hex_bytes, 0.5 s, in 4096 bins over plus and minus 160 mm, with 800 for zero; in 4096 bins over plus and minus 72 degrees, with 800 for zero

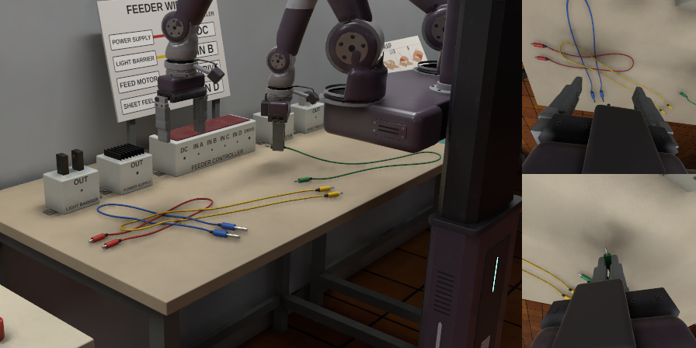R 58 544 1781, 0 100 0, 13 0 99, 11. L -159 428 1488, 0 100 0, 65 0 76, 94. Base. Camera 613, 1 33 94, 100 -2 0

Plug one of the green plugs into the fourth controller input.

AE69FE85A8037FFB06FFF800800800800800800000800800800
